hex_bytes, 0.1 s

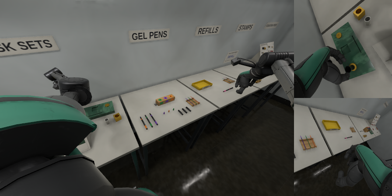R 486 313 446, 1 100 -1, 50 0 87, 26, tips 16 19 107, 16 76 108, 6 43 75, -10 40 66, -22 39 60. L -501 456 522, -30 94 -17, -80 -35 -48, 34, tips 16 -22 124, 23 -71 125, 6 -72 125, -10 -41 65, -22 -40 57. Base. Head 35 38. Camera 580, -1 63 78, 100 2 0

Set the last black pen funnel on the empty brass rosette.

800800800800800800B8A80080080080080080080080080080080080080080080080280279B800800800A42800800800800800800800800800800800800800800800800800800800800
